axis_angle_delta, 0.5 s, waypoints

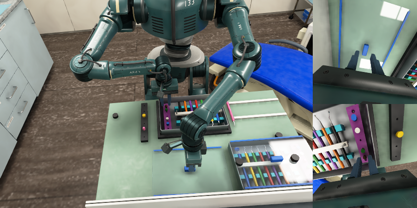R 285 -40 902, 0 0 -100, 11 -99 0, 19. L 588 62 909, 0 0 -100, -100 -8 0, 34. Base. Camera 995 27 1647, -68 -11 -72, -7 99 -8

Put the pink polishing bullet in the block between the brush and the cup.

right position: 6.3 -4.6 4.0; rotation: -0.12 -0.72 -0.68 0.7; gripper: 2.6
left position: 0.0 0.0 0.1; rotation: -0.15 0.24 0.96 1.0
base: 0.0 0.0 0.0
